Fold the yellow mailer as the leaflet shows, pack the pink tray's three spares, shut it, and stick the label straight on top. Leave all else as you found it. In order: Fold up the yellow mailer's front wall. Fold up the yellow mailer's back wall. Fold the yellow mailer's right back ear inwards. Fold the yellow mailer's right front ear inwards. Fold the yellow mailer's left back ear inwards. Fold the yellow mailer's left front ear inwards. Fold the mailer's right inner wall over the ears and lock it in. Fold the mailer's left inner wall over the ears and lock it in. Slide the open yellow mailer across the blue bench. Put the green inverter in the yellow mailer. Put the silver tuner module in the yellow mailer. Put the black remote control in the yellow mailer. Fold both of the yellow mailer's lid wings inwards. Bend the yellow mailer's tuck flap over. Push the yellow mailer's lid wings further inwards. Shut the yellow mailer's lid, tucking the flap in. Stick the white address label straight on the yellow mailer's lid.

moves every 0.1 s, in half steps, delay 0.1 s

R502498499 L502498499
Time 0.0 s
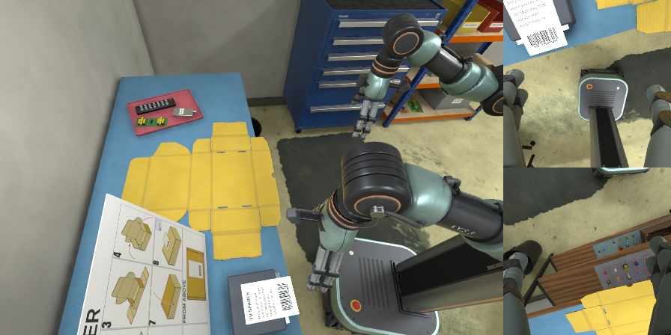C553 R588617386500600500485500401126t500425646i512574647m488574647e663582377 L542616289500600500515500599126t500575645i512426647m488426647e619572274

B501498501
B505493504
B511486507
B517479510
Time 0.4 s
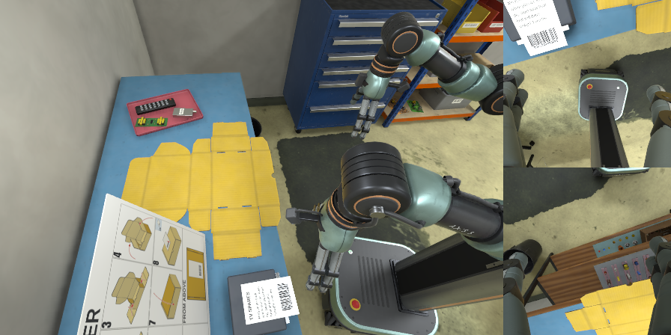C553 R586617387500600500486500401126t500425646i512574647m488574647e662582378 L542616289500600500514500599126t500575645i512426647m488426647e619572275

B522472514
B526467517
B530462520
B534457522
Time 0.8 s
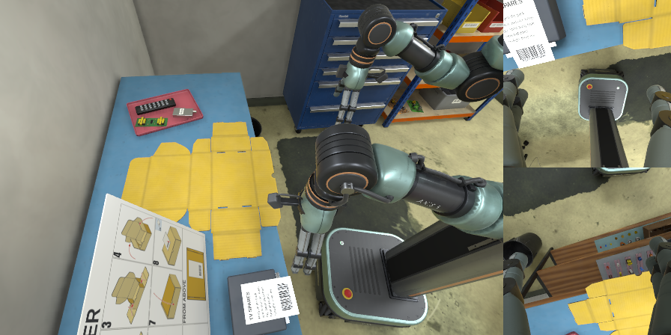C553 R574617397500600500490500400126t500425646i512574647m488574647e652582389 L534616298500600500510500600126t500575645i512426647m488426647e613572285

B537453524
B540450526
B542448527
B543447527
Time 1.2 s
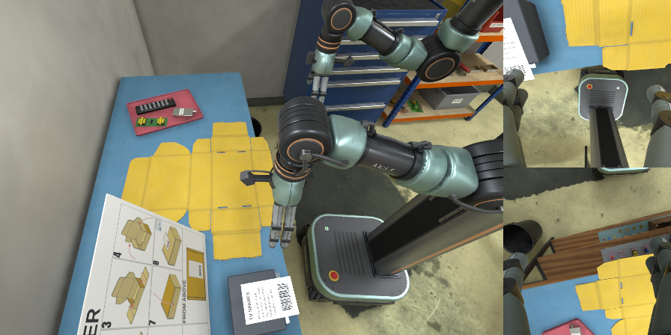C553 R554617412500600500498500400126t500425646i512574647m488574647e633582410 L522616310500600500502500600126t500575645i512426647m488426647e601572303

B543447528
B542448528
B542447527
B541449526
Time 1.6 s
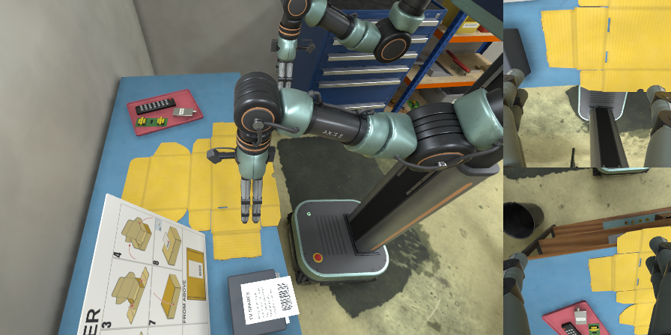C553 R530617427500600500507500400126t500425646i512574647m488574647e609582431 L506616322500600500493500600126t500575645i512426647m488426647e586572322

B538452525
B534457522
B531461520
B527466518
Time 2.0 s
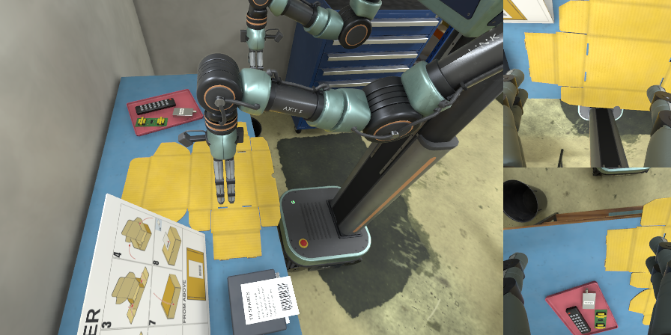C553 R507617439500600499514499401126t500425646i512574647m488574647e586582449 L492616333500600500486500599126t500575645i512426647m488426647e572572338

B522472515
B517478511
B512485508
B507492505
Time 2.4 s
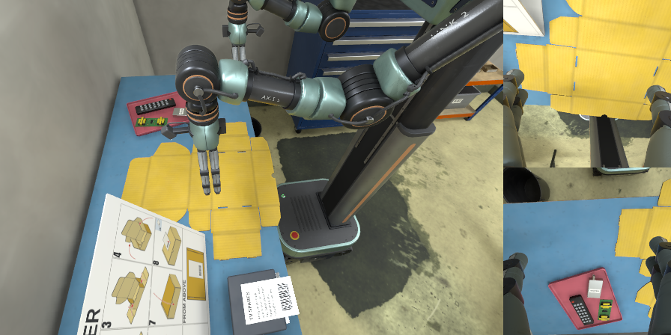C553 R495617444500600500518500402126t500425646i512574647m488574647e571582459 L483616337500600500482500598126t500575645i512426647m488426647e562572347

hold
hold
hold
hold
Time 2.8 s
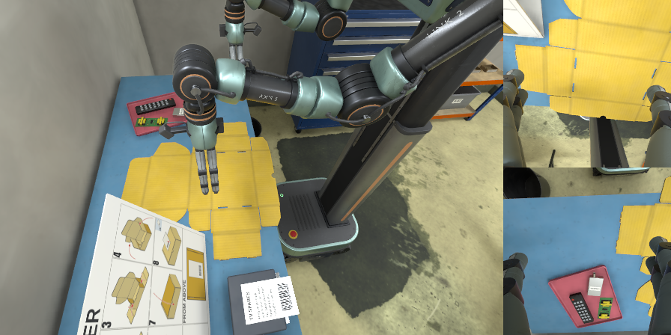C553 R494617444500600500519500402126t500425646i512574647m488574647e568582460 L483616337500600500481500598126t500575645i512426647m488426647e561572349

hold
R503502493490534500500t500502500i500498500m500498500 L487496489503528508500t500497500i500503500m500503500
R506504484482568498500t500511500i500489500m500489500 L478492476504556517500t500489500i500511500m500511500
R508502477481576494500t500512500i500488500m500488500 L480490472498564521500t500488500i500512500m500512500
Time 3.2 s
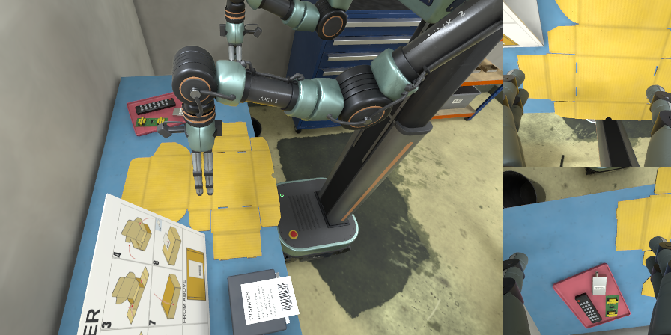C553 R494618443500600495500495400126t500426646i512572647m488572647e569582461 L481616336496600502496498600126t500573646i512428647m488428647e561572347

R506500471483576490500t500511499i500489499m500489499 L483492476490564524500t500489500i500511500m500511500
R501500467484578487500t500508499i500490499m500490499 L483492480485564528500t500492500i500511500m500511500
R497500465482578486500t500506500i500489500m500489500 L486492483484564529500t500494500i500511500m500511500
R493500463483580483500t500506500i500488500m500488500 L487492485482564530500t500495500i500511500m500511500
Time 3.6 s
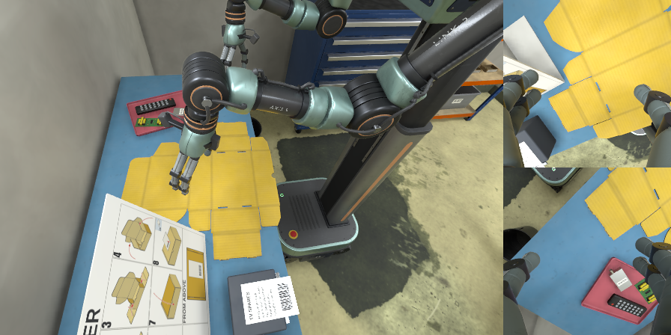C553 R494618436501598481444485418100t500440645i512557646m488557646e569582464 L476614331478598500543509590100t500560646i512443647m488443647e564575344

R489500461484578484500t500506500i500487500m500487500 L491492487481564528500t500494500i500511500m500511500
R486498456483576483500t500507500i500488500m500488500 L495494486481562528500t500493500i500511500m500511500
R484496453482576481500t500508500i500488500m500488500 L500496486481564528500t500492500i500511500m500511500
R478494452482576478500t500508500i500488500m500488500 L502496486483564527500t500492500i500511500m500511500
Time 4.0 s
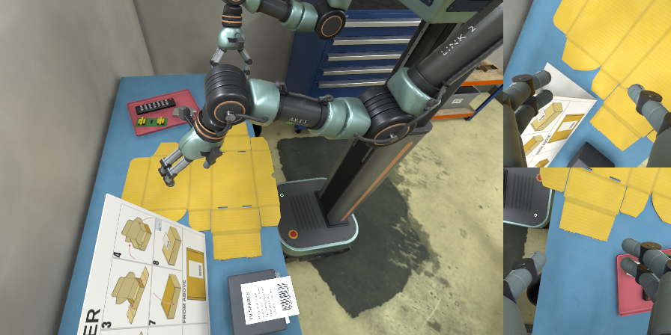C553 R491618427499595468407487465078t500447646i512543647m488543647e568582462 L473613328458591503575533557080t500553646i512456647m488456647e573578341

R475494454482576478500t500509500i500488500m500488500 L502496486483564527500t500491500i500512500m500512500
R472494454481574477500t500509500i500494500m500494500 L506498484483564527500t500491500i500512500m500512500
R471494452479574473500t500509500i500495500m500495500 L508500484483564527500t500491500i500512500m500512500
R468494452477574472500t500511500i500496500m500496500 L510500483483564527500t500490500i500506500m500506500
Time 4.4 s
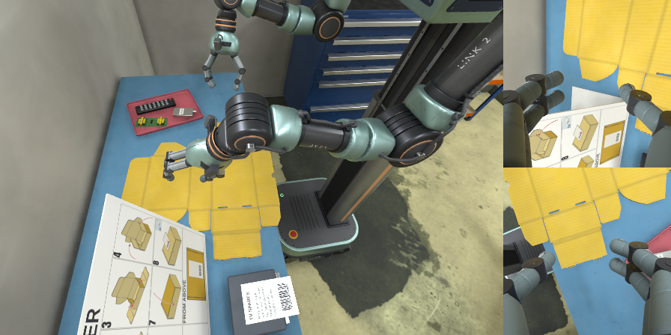C553 R485617416494590457402504522057t500458646i512532647m488532647e565582457 L473613325444582516583554511057t500542646i512469647m488469647e582580332

R466494453476572470500t500512500 L512500479481564526500t500489500i500506500m500506500
R466494456475572471500t500508499i500493499m500493499 L513500476483566524500t500488500i500504500m500504500
R465494458475570471500t500502500i500499500m500499500 L513504476484564526500t500497499i500504499m500504499
R467496460474570470500t500506499i500496499m500496499 L513504474484564526500t500486496i500512497m500512497
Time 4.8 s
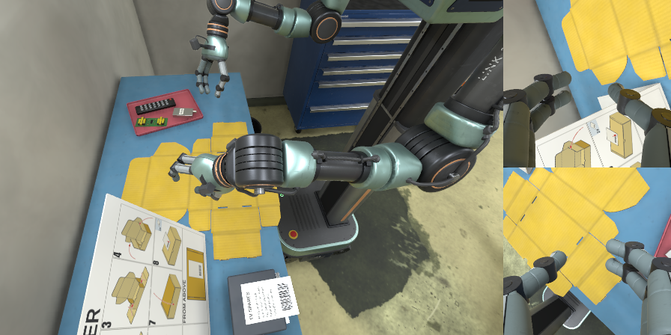C553 R476616405487583446432532566040t500469645i512527646m488527646e562581452 L475613321442574534565568466037t500530646i512476647m488476647e587579317

R467496464476566473500t500502500i500502500m500502500 L513502474485560523500t500497499i500501499m500501499
R480498480486542483500 L508498484490540517500t500487497i500508498m500508498
R497498495497514495500 Lt500501501i500495501m500495501
Lt500501501
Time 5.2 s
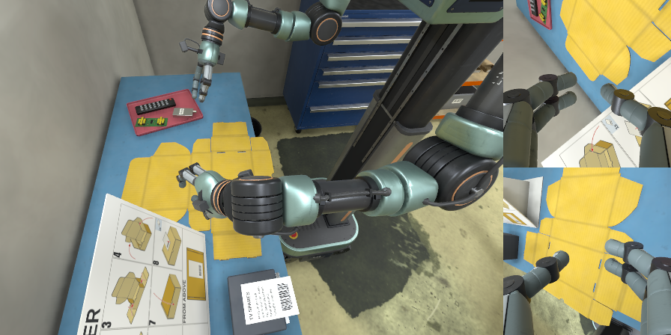C553 R470616399478578441466550580038t500472645i512527646m488527646e561581448 L477614316446569548538572441022t500521644i512482645m488482645e586575307

Lt500504502
Li500497501m500497501
hold
R503498500
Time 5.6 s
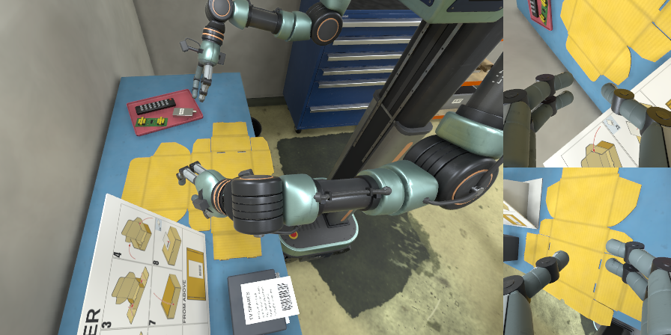C553 R470616399478578441467550580039t500472645i512528646m488528646e561581448 L477613317445569548538571441030t500524645i512477646m488477646e586575307

R504498502 L504498502
R504498502
hold
hold
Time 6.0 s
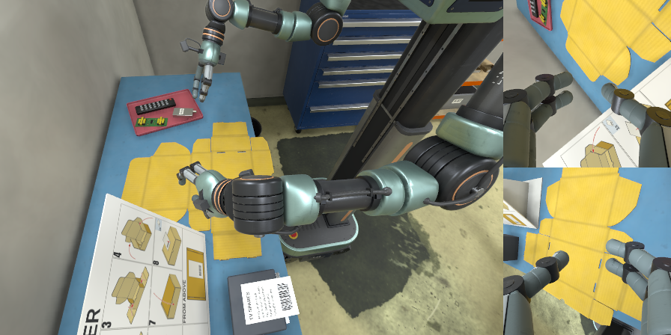C553 R471616399478578442467550580039t500472645i512528646m488528646e561581448 L477614317445569548538572441030t500524645i512477647m488477647e587575307

hold
R501502502 L501502502
R501512502e496514501 L501512502e496514501
R503526500e497530500 L501526502e496530501
R503540500e497540500 L501540502e496540501
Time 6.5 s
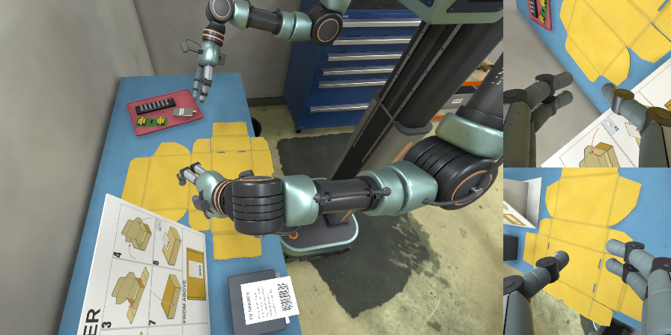C553 R471617399478578442467550580039t500472645i512528646m488528646e561582448 L477615317445569548538572441030t500524645i512477647m488477647e587576307

R501548502e498540501 L501548502e495542503
R501548502e497540502 L503548500e497542502
R501538502e498540501 L503538500e498540501
R501534502e497540500 L503534500e497540500
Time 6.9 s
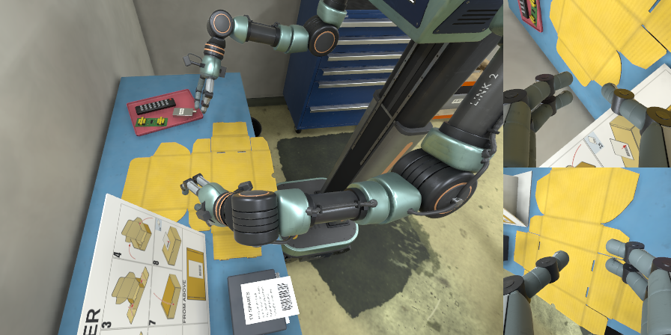C553 R471627399478578442467550580039t500472645i512528646m488528646e562591448 L477626317446569548538572442030t500524645i512477647m488477647e587585308

R503540500e497542500 L501538502e496542501
R501540502e497542500 L501540502e497542502
R501538502e497540502 L501538502e496540501
R501536502e496540501 L501536502e497540500
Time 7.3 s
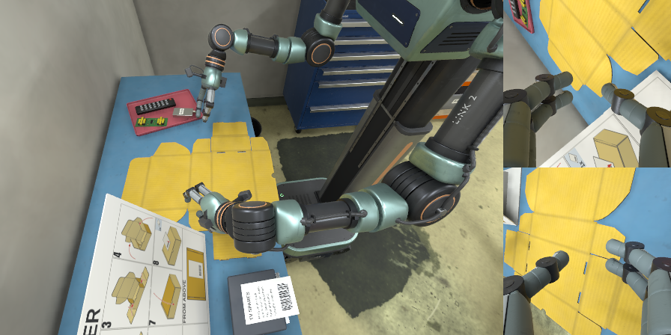C553 R471636399478578442467550580039t500472645i512528646m488528646e562600448 L477634317446569548538572442030t500524645i512477647m488477647e586594307

R501534502e497540500 L501534502e497540500
R501528502e496540501 L503528500e498540497
R503514500e497528500 L503514500e498526497
R503504500
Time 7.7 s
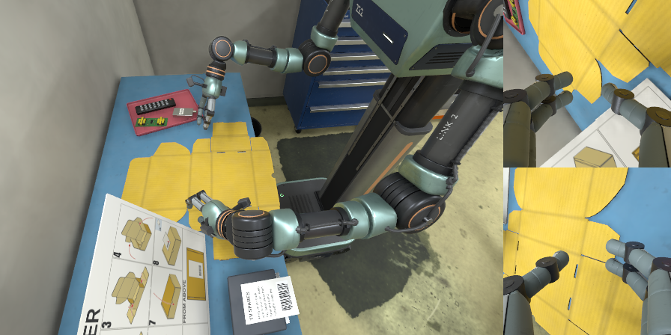C553 R471644399478578441467550580039t500472645i512528646m488528646e561609448 L477642317445569548538572441030t500524645i512477647m488477647e587603307

hold
hold
hold
hold
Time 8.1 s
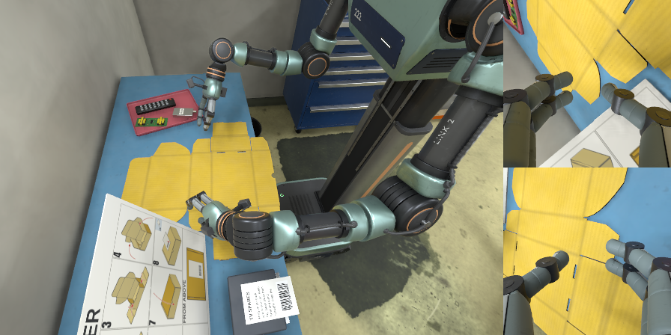C553 R471645399478578442467550580039t500472645i512528646m488528646e561610448 L477643316445569548538571441030t500524645i512477647m488477647e587604307

R500516507499500498500 L508518494497500500500
R499532513500500497500 L513536488493500500500
R500538514 L517542486493500500500
R502538513500500497500 L518542487494498502500
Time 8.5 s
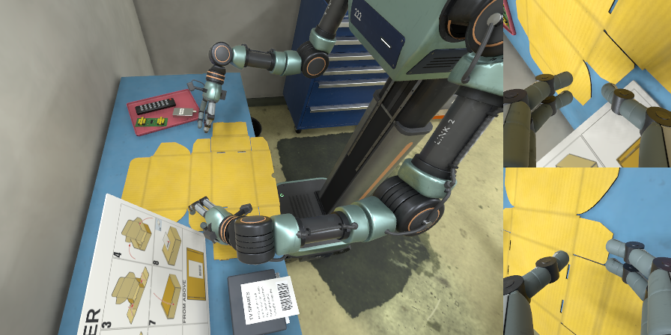C553 R470650401479578442467550580039t500472645i512528646m488528646e561610449 L479648315446570546538570439030t500524645i512477647m488477647e588605307

R510534510 L515542490494498502500
R516526508 L512538499
R511516519 L515524524
R501504529 L516506547
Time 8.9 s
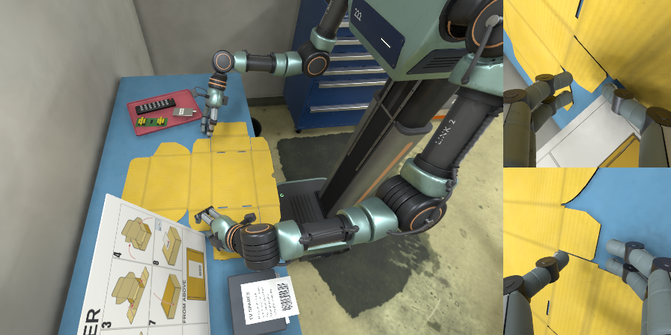C553 R472657403480579442468551580039t500472645i512528646m488527646e562611451 L482657313445571544538568438030t500524645i512477647m488477647e590606308

R496500535m500501501 L517500559
R497500537m500502501 L516500560
R496500535 L516500557
R496500532m500503501 L516498553t500502501
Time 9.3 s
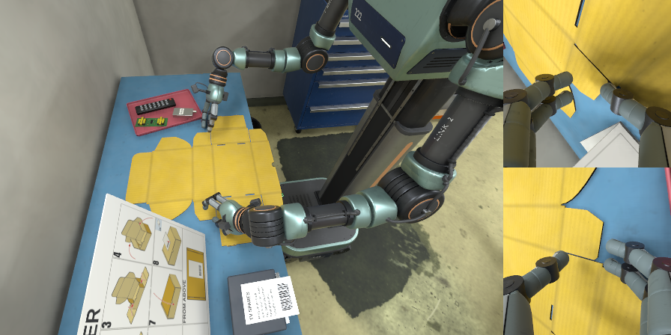C553 R472657410480579442468551580038t500472645i512528646m488526646e562611458 L485657325445571543538568437029t500523645i512477647m488477647e595609315

R498498518m500504501 L509498533
R500498507m500505501
L502502503
Lt500501500
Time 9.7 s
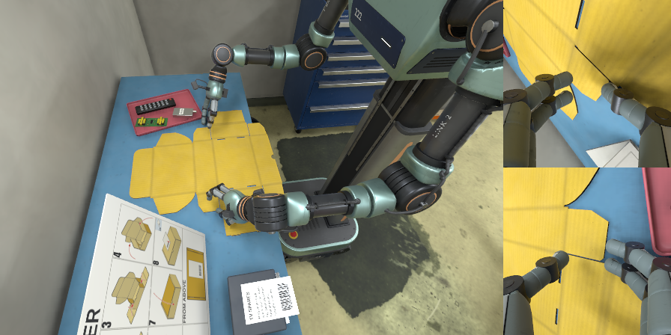C553 R471657413480579442468551580038t500472645i512528646m488527646e561610462 L487657331445571543538568437030t500524646i512477647m488477647e597610321

R500498500t500503501i500497501m500502501 L504496502
R494480495498498497500t500511500i500489500m500501500 L514476502507498500500t500502500
R489462488495496493500t500512500i500489500 L528456502516496501500
R488468479490494490500t500503499i500497499m500495499 L554462518527496503500t500499500
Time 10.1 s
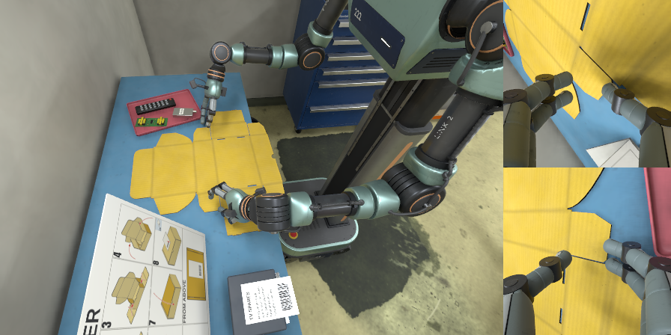C553 R470654413482578441468552579031t500477646i512523647m488528647e560610461 L489654331444570545539570440031t500525646i512477647m488477647e599610320

R489484474487494485500t500512495i500491497m500484497 L582478535535494504500t500499500
R492496471487494482500t500502500i500496500m500493500 L590488544539492507500
R492498471487494482500t500502501i500497501m500495501 L591490545541492505500
R491500470487494482500i500500502m500498502 L591492545541492505500
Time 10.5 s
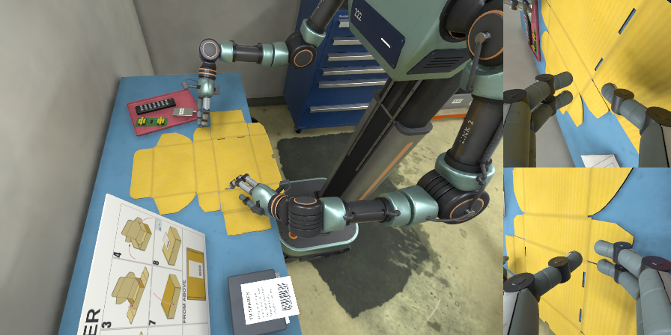C553 R468651406494574433471563572014t500486644i512515645m488518645e551608459 L506649339440554559539584463030t500524646i512477647m488477647e616607315

R491502470487492482500i500500501m500496501 L589492545540492504500
R491502470486492483500t500509497i500493498m500493498 L589492545540492504500
R492500469486494483500t500500501i500499500m500498500 L588494548539492507500
R494500467487494482500t500499501 L580506554529494514500
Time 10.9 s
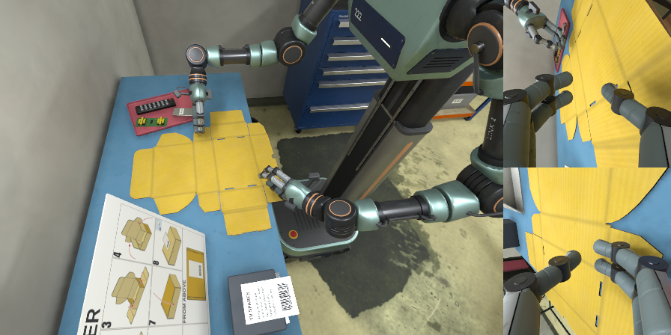C553 R465652399507566426477574563009t500487644i512513646m488514646e541603455 L525647349434534568539592492030t500524646i512477647m488477647e636600316

R493498466487494482500 L572522559520498520500
R494500460488494484500t500498500 L555540564508502531500
R498504452490494485500 L542556569498504538500
R505510445493496490500 L522568565492504540500
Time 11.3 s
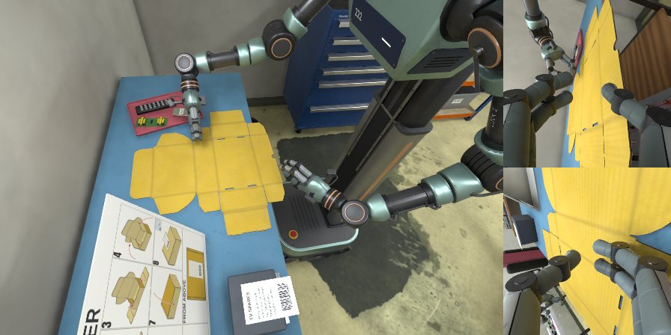C553 R464652390519557420484582555013t500484646i512514647m488515647e530596450 L540654362429513570521598504030t500524646i512477647m488477647e644598330

R511516446 L506566553493504535500
R509510464499500498500 L500542532496504522500
R505502489 L501512509497502507500
L504502502
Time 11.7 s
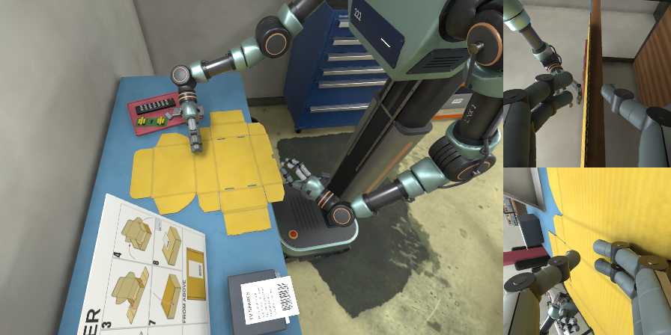C553 R465654381522554419487584552013t500484645i512514647m488515647e524591444 L541664371429499571500600501030t500524646i512477647m488477647e634604341

hold
L500500500t500496500i500504500m500504500
R501506502501500502500 L482500498t500495500i500505500m500505500
R501512502502502503500 L463498499t500495500i500505500m500505500
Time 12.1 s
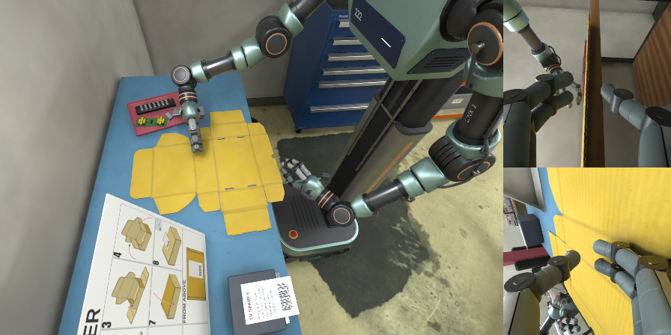C553 R465654381522554419486584552013t500484645i512514647m488515647e524591444 L541665371429500571500600500027t500523646i512478647m488478647e634604341

R504514502 L454498501t500495500i500505500m500505500
R505514504501502502500 L458498500t500495500i500505500m500505500
R504516502501502502500m500501500 L476498500t500495500i500505500m500505500
R506520501501502502500i500503500 Lt500495500i500505500m500505500
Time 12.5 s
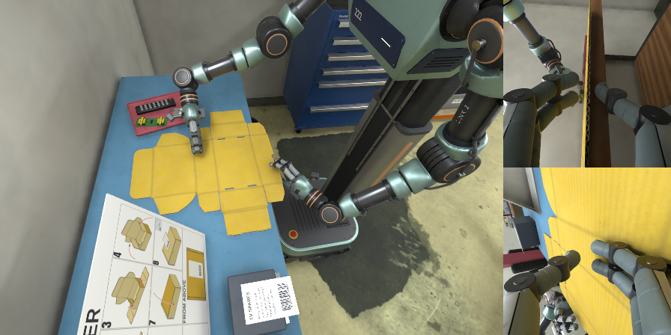C553 R465657382520556419486583554010t500484645i512511646m488511646e524591444 L531664371429500571500600500015t500516646i512484647m488484647e627607341

Ri500506501m500506501 L500500500500498500500t500495500i500505500m500505500
Ri500509502m500510502 Lt500495500i500505500m500505500
R506514498i500512503m500512503 Lt500495500i500505500m500505500
Ri500513504m500514504 L497494500500500497500t500495500i500505500m500505500
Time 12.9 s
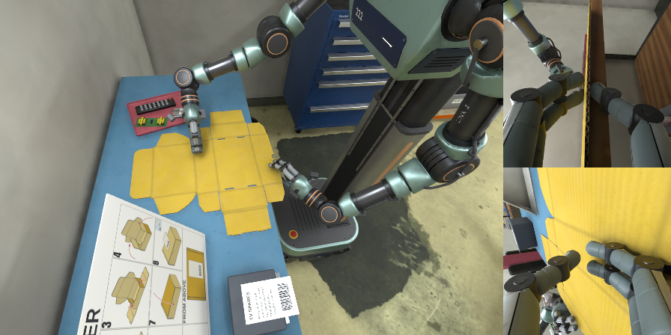C553 R465658382519557420485582555005t500484645i512507644m488507643e524591444 L531664371429500570500600500004t500511646i512490647m488490647e627607341

Ri500515504m500516505 L494468499503500480500t500495500i500505500m500505500
Ri500517504m500517505 L492440499507498465500t500495497i500504498m500504498
Ri500518504m500518505 L486424498507496458500t500487493i500509495m500510495
Ri500518505m500519505 L480424497509496457500t500479487i500515491m500515491
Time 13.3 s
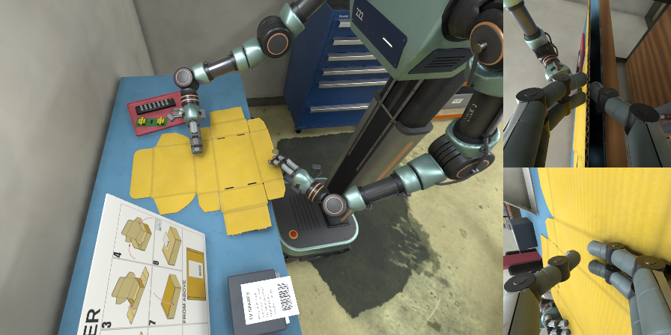C553 R465658382519557420485582555007t500484645i512509645m488509645e524591444 L531656371429511570518598503000t500509646i512492647m488493647e633604342

Ri500518505m500519505 L475426496510496456500t500477487i500516492m500515492
Ri500519505m500520505 L468428493510498456500i500516492m500515492
Rm500521505 L464430491509498457500
Ri500518503m500521504 L456432490509496454500
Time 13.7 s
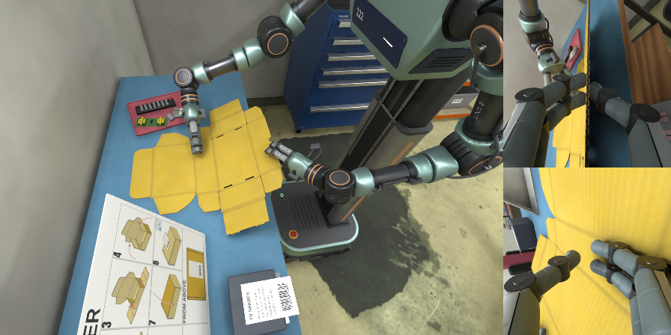C553 R465657382519557420485582555010t500484645i512512647m488511646e524591444 L525641370435530570549587508000t500508645i512493646m488494646e639602343

Ri500518503m500522504 L449436490509496454500
Ri500518503m500522504 L439438487510496451500
Ri500518503m500522504 L431442486509496447500
Rm500522504 L422448484508496445500
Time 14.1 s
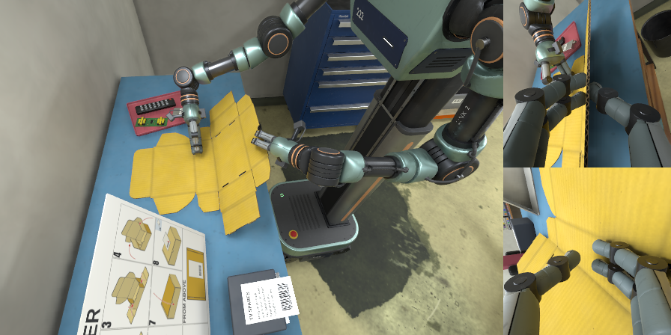C553 R465657381519557420485582555012t500484645i512514647m488512646e524591444 L514627368447547570576564514000t500508645i512493646m488494646e626608340

Ri500518502m500523504 L415456484508498445500
L411464482509498444500
L406472481509498444500
Rm500522503 L406482481509500447500
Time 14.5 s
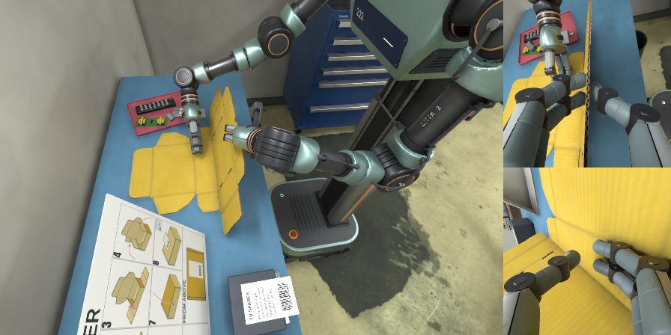C553 R465657381518557420485582555013t500484645i512514646m488514647e525591443 L497618364469561573595526518000t500508645i512494646m488494646e592612336

Rm500522503 L410492481508500450500
Ri500518503 L420498484507498455500
L449500490503498473500
L483500497500500493500
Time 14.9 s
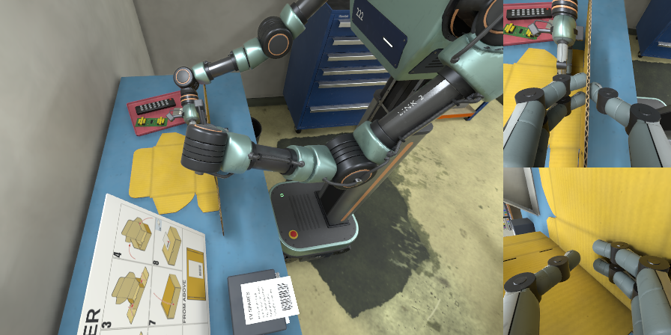C553 R465657381518557420485582555013t500484645i512514646m488514647e525592443 L480616361491563577598490519000t500508645i512494646m488493646e561602331

L498500501
Rm500523502
Ri500518503
R509522506
R509522506499500498500i500518504m500523503 L513502505499500506500
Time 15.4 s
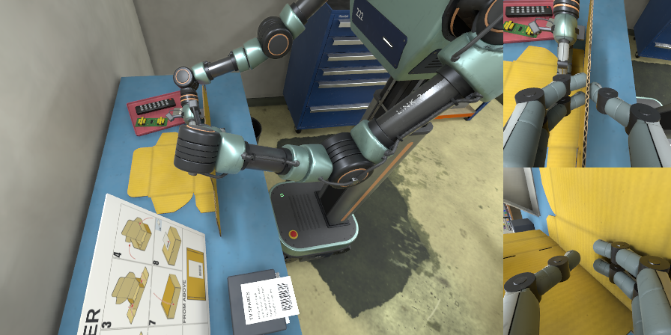C553 R465657381518557420485582555013t500484645i512515646m488514647e525592443 L479616361492564577598490519000t500508645i512494646m488493646e558601330

R509522506500502500500 L545502512496500515500
L570506516496500518500
L577512519496500515500
R506512523496496498500 L572520518499500508500t500478487i500514494m500518491
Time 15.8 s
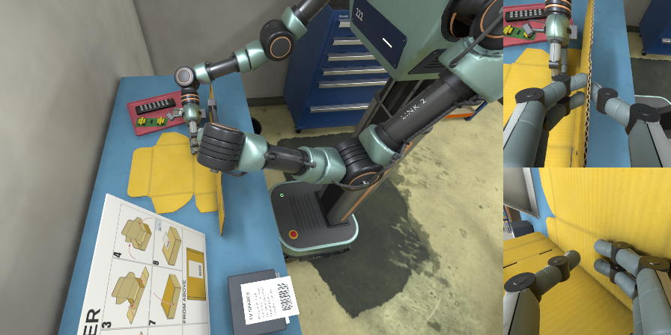C553 R465657381516558420485582556014t500484645i512516647m488515646e527593444 L488616362486564576598499519000t500508645i512494645m488492646e569606332

R500490552495494496500 L570528519500500503500
R494474578494492502500i500514502 L562536518500500497500
R494464585492490513500i500507500m500514501 L553540516501500492500i500511495
R496458584491488521500i500492498m500503500 L548546512501500487500
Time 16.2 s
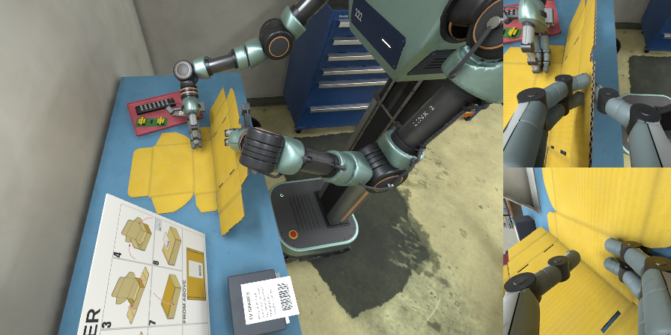C553 R464654389519556420483583554028t500484645i512529650m488530649e527595449 L503621365483563575598504519000t500508645i512496645m488491646e586611335

R500458579493488525500i500486497m500486498 L545548507501500484500i500508496m500521490
R491468570494490536500i500486497m500481497 L541554505504500482500
R477486551493490556500m500483498 L533556506505500479500
R469498536495488570500 L528558505505500479500
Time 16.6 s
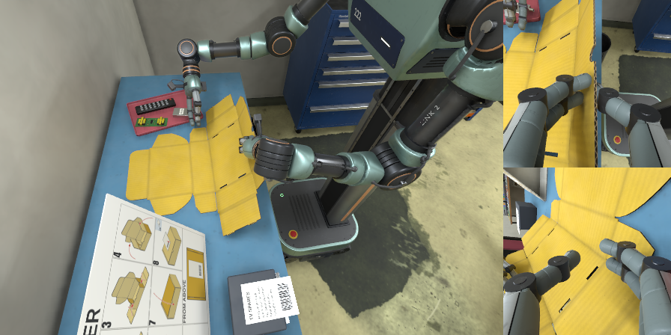C553 R462646407514556418461579548021t500484645i512519648m488525648e533599461 L512631368488564576598495519000t500509645i512497645m488490646e595612337

R469504529496486574500 L522560504503500480500
R470508524499482574500 L518560502503500480500
R471514518501478573500 L513560501503500480500
R472518513503476569500 L506550501503500483500
